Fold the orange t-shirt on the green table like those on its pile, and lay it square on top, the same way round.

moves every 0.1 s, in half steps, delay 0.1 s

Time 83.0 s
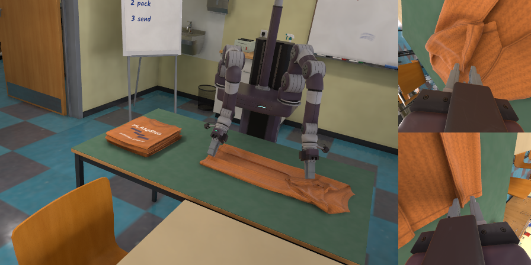C524 R534696626471578445463438431026e551581660 L646695587504584446495555584026e641580642

R509474520505500497500 L497476524507500501500
R508472519505500497500 L498472522507500501500
R506474515505500497500 L499470519
R505474513505500497500 L498472517504500500500
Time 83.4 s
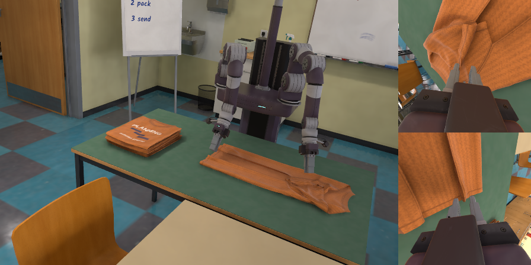C524 R535692629472581448462441429026e551576662 L646690592503586449495551586026e640575645

R503476510 L498476513504500500500
R501486506502500499500 L499486507
L499494503
hold
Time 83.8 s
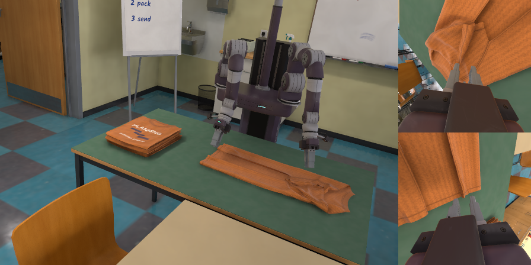C524 R536687631474583450462444427026e552571665 L646685594503587452495548587026e640570648

hold
R499498503
hold
L506496490500500500534
L517494468500502500500
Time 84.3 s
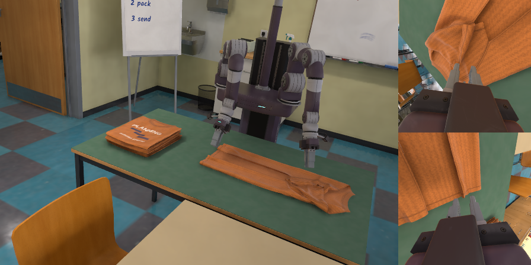C524 R536687631474583450461444427026e552571665 L646685594503588452495548587026e640570647

L525492450498504501500
L530492438497506499500
L534492432497506499500
L536492431497506499500
